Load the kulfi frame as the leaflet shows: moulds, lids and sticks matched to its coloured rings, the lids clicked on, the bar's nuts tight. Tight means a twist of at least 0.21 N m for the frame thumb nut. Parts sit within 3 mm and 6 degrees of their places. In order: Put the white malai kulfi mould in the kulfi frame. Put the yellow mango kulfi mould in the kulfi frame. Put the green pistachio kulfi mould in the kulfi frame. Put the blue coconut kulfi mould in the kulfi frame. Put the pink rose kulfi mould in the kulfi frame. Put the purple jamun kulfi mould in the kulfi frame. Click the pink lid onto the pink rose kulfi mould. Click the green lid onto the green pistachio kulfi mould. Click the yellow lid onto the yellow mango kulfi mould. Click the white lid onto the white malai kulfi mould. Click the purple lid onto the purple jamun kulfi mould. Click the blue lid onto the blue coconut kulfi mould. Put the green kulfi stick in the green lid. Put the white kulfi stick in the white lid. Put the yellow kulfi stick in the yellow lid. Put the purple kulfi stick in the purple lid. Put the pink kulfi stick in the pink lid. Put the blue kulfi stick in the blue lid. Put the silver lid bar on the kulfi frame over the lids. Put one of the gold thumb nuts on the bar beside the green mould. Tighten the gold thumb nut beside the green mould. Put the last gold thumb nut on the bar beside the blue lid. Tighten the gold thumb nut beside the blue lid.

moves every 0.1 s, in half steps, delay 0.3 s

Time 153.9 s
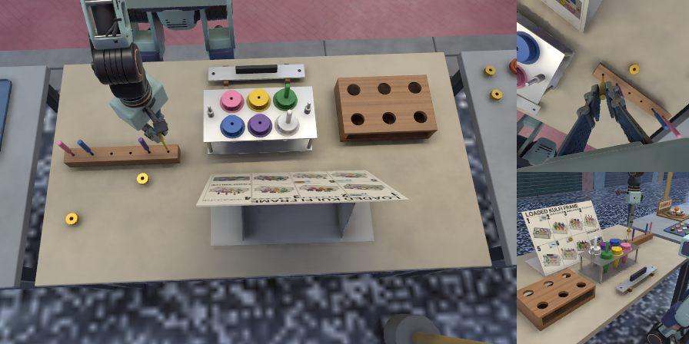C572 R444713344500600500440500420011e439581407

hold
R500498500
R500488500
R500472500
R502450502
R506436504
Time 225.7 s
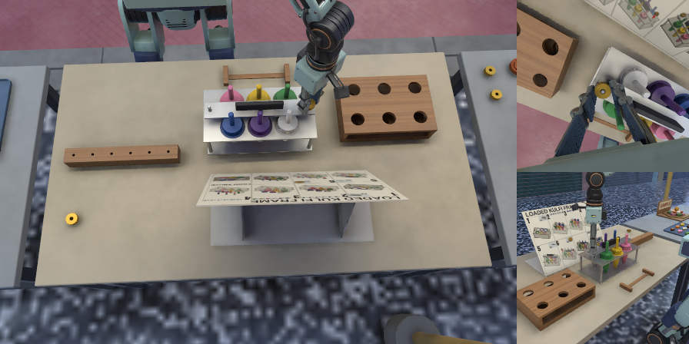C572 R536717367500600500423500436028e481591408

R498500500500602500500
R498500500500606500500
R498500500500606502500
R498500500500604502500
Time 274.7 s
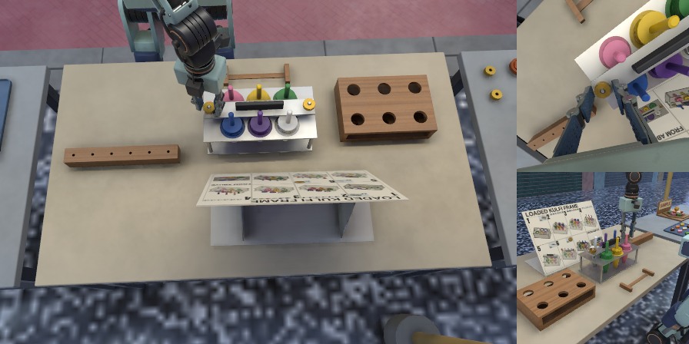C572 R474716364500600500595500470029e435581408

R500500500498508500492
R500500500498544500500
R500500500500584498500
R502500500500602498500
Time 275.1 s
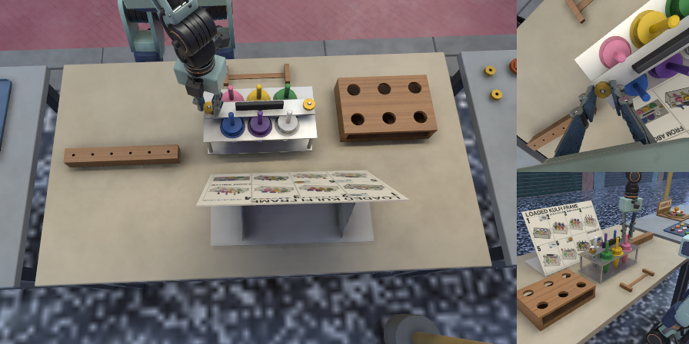C572 R474716364500600500595500470028e435581408

R502500500498604500500
R502500500498606500500
R502500500498604500500
R502500500498604498500
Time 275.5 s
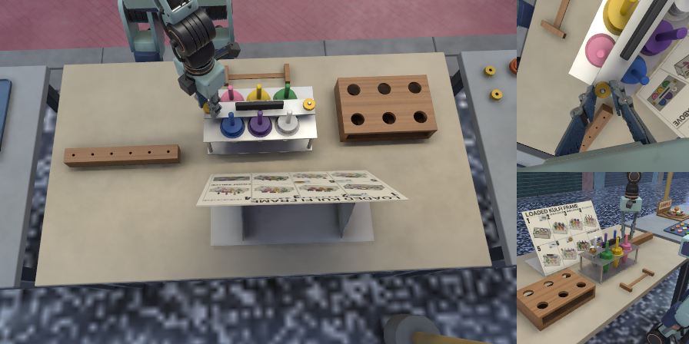C572 R474716364500600500567500426028e439579410

R502500500498604498500
R502500500498604500500
R502500500500606500500
R502500500500604500500
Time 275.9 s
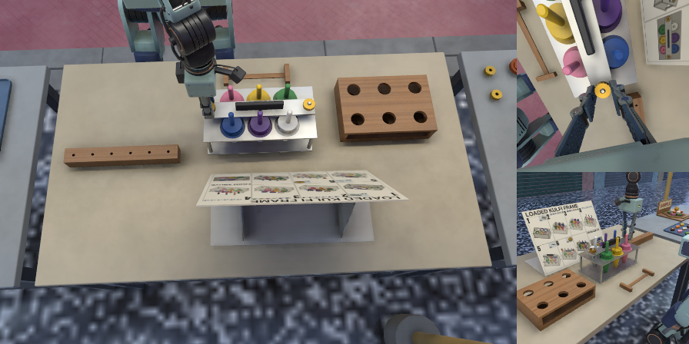C572 R474716364500600500493500400028e445578412

R502500500500606500500
R502500500500604500500
R502500500500604500500
R502498500498606500500
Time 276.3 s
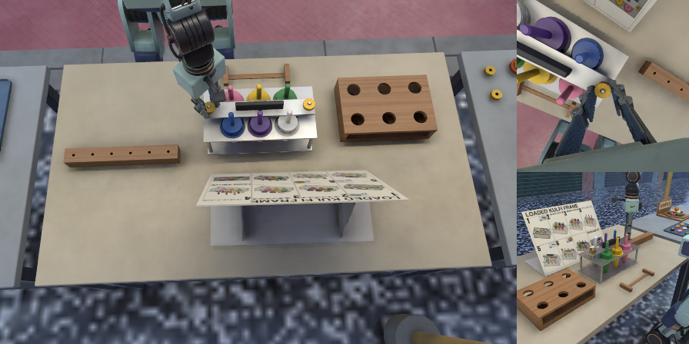C572 R474716364500600500424500435028e450578414

R502498500500606500500
R502498500500604500500
R502498500500602500500
R502498500500604500500
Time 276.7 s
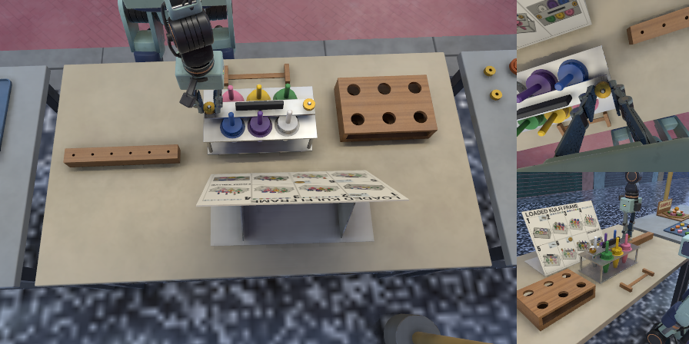C572 R474716364500600500400500509028e454577416

R502498500500604500500
R502498500500602500500
R502498500500604500500
R502498500500604500500
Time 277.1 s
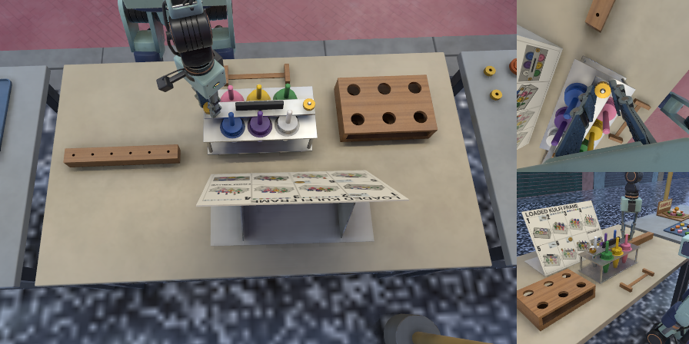C572 R474716364500600500437500578028e459578417

R502498500500604500500
R502498502500604500500
R502498502500598500500
R502498502500560500500
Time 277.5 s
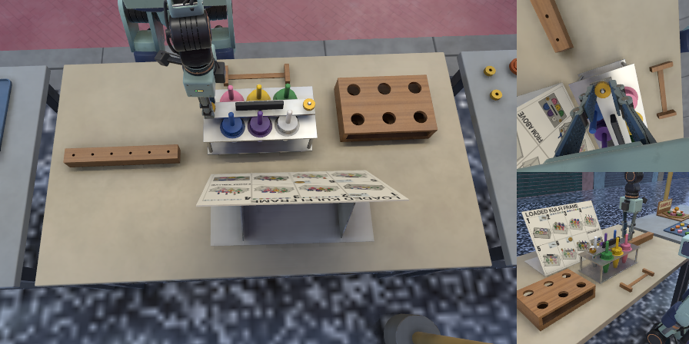C572 R474716363500600500511500599028e464578419

hold
hold
hold
R502498502500500500514
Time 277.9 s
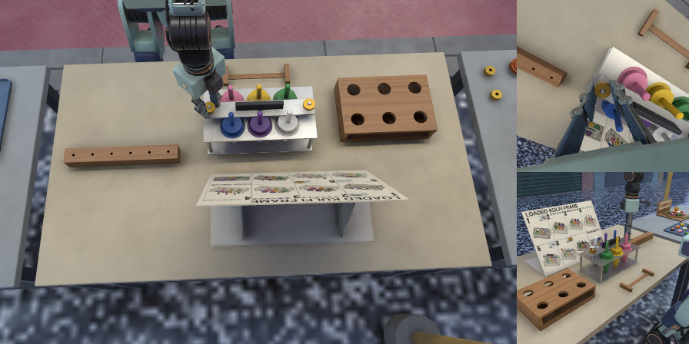C572 R474716363500600499569500572028e469579421

R502498502500500500511
hold
R500500500
hold
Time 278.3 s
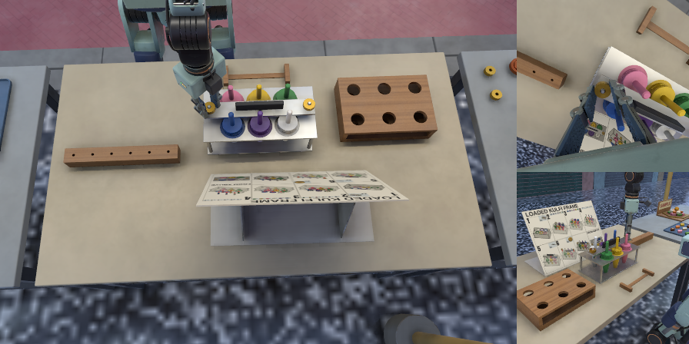C572 R474716363500600499571500571030e469579421

hold
R500500502500474500500
R500500500500430500500
R498500500500400500500
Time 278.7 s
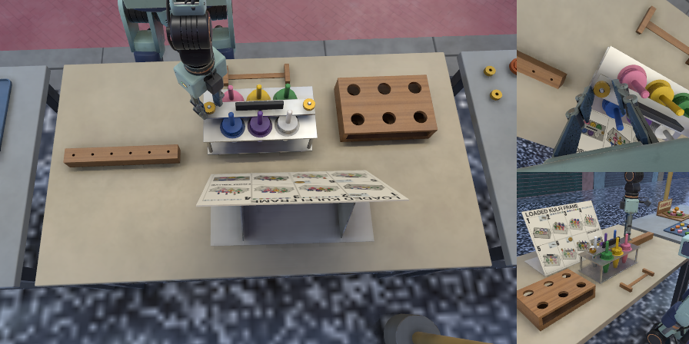C572 R474716363500600499570500571039e469579421

R498500500500392500500
R500500500500390500500
R500500500500388500500
R500500500500388500500
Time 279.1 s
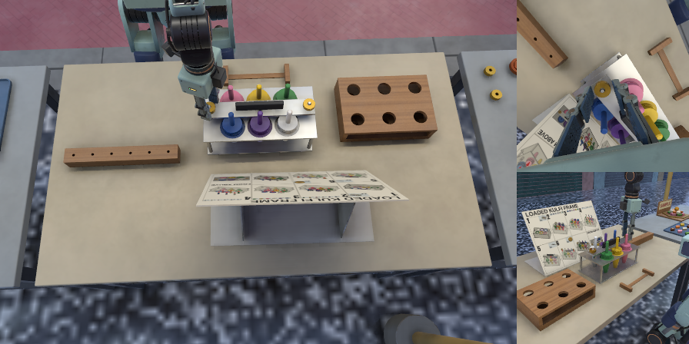C572 R474716364500600499523501597039e466578420

R500498500500392500500
R500498500500390500500
R500500500500390500500
R500502500500392500500
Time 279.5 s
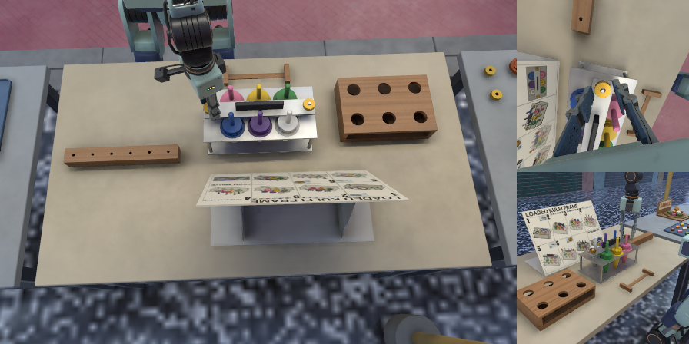C572 R474716364500600500443500582039e460578418

R500500498500392500500
R500500500500390500500
R500500500500390500500
R498500500500390502500
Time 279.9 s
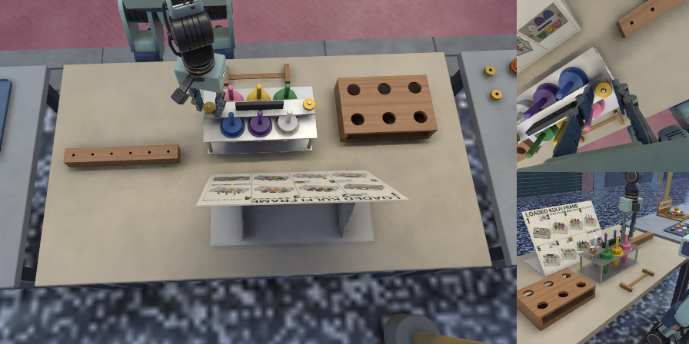C572 R474716364500600500401500512039e455577416

R498500500500388502500
R500500500500392500500
R500500500502390500500
R500500500502390500500
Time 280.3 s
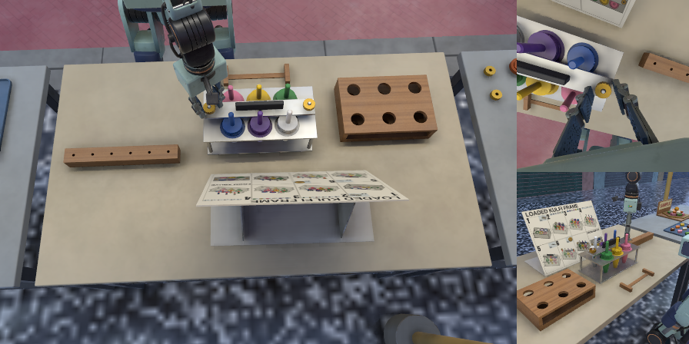C572 R474716364500600499424499435039e450578415

R500500500500392500500
R500500500500390500500
R500500500500390500500
R500500498500390500500
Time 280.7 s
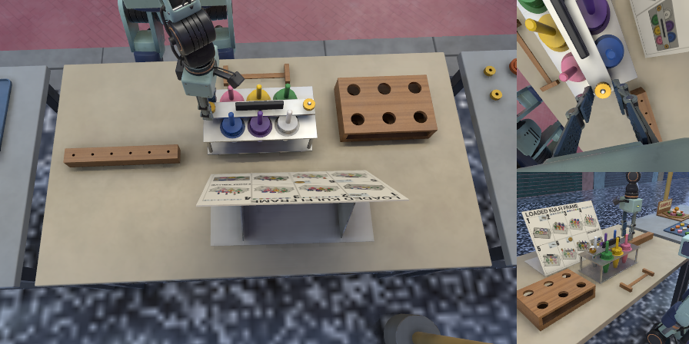C572 R474716364500600500508500400039e444578412

R500500500500392500500
R500500500500406500500
R498502500500432500500
R500500500500460500500
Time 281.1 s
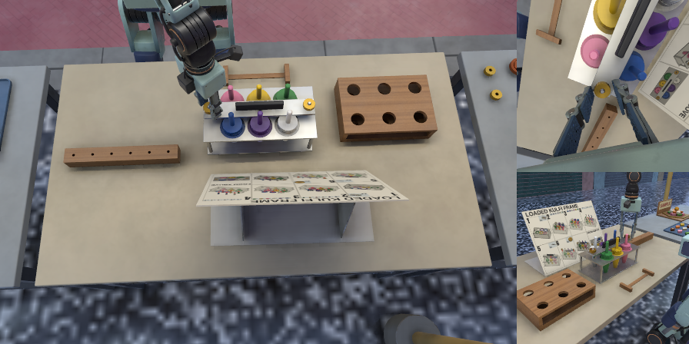C572 R474716363500600500573500431039e439579410

hold
R500500500
hold
R500502500500500500481
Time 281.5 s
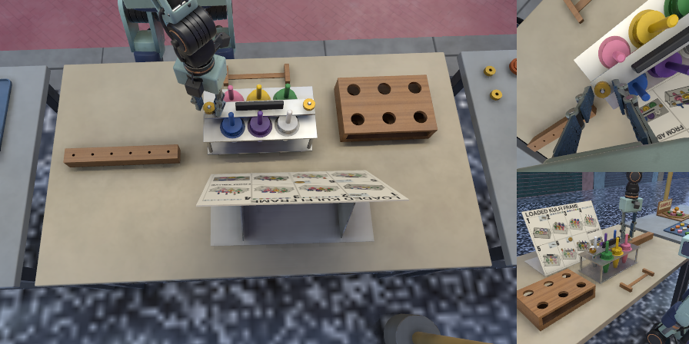C572 R474716364500600500595500470039e435580409

hold
R500500500
hold
hold
hold
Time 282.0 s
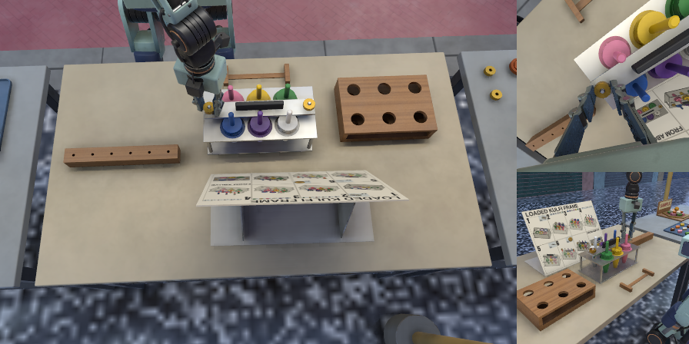C572 R474716364500600500595500470029e435581408

R500498500500524500500
R502498500500566500500
R502498500500596500500
R502498500500604500500
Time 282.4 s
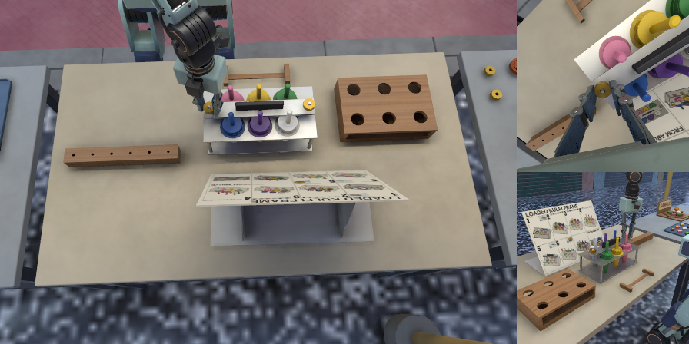C572 R474716364500600500593500463028e436580409

R502498500498604500500
R502498500498606500500
R502498500498604500500
R502498500498604498500
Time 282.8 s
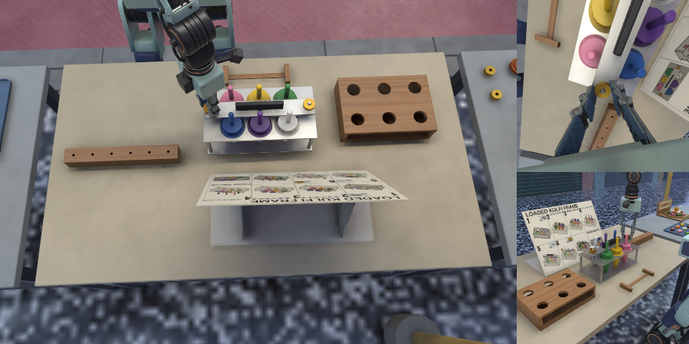C572 R474717364500600500551500414028e440579410

R502498500498604498500
R502498500500604500500
R502498500500606500500
R502498500500604500500
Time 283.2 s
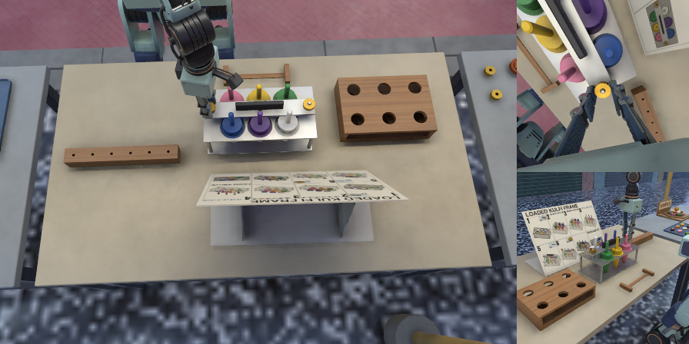C572 R474717364500600500475500403028e446578413

R502498500498604500500
R502498500498606500500
R502498498500604500500
R502498498500606500500
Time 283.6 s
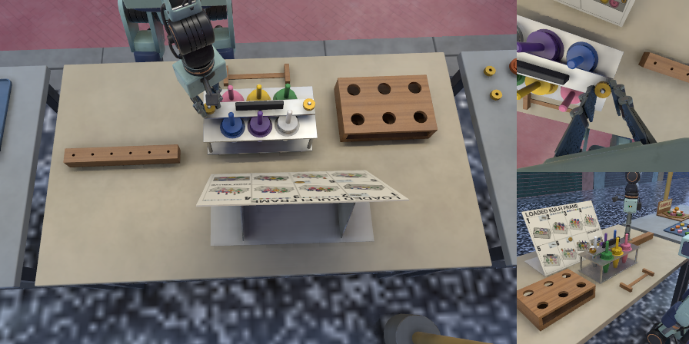C572 R474717364500600500413500451028e450578414

R502498500500606500500
R502498500498604500500
R502498500498604500500
R502498500500604500500
